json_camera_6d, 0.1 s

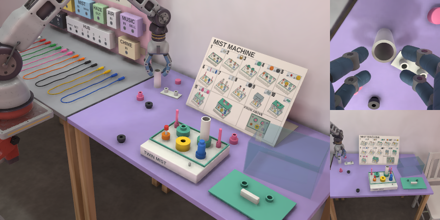R -32 -171 1759, -3 85 52, 100 2 2, 42, tips 18 -28 147, 18 29 147, -18 29 147, -18 -29 147. Base. Camera 1634, 3 -85 -53
{"arm": {"position": [-0.032, -0.171, 1.759], "rotation": [-0.006, -0.522, 0.853, 1.000, 0.020, 0.020], "gripper": 0.042, "thumb": [0.018, -0.028, 0.147], "index": [0.018, 0.029, 0.147], "middle": [-0.018, 0.029, 0.147], "ring": [-0.018, -0.029, 0.147]}, "base": [0.000, 0.000, 0.000]}

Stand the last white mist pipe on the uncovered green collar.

{"arm": {"position": [-0.032, -0.160, 1.765], "rotation": [-0.006, -0.526, 0.851, 1.000, 0.020, 0.019], "gripper": 0.027, "thumb": [0.018, -0.019, 0.147], "index": [0.018, 0.020, 0.147], "middle": [-0.018, 0.020, 0.147], "ring": [-0.018, -0.020, 0.147]}, "base": [0.000, 0.000, 0.000]}
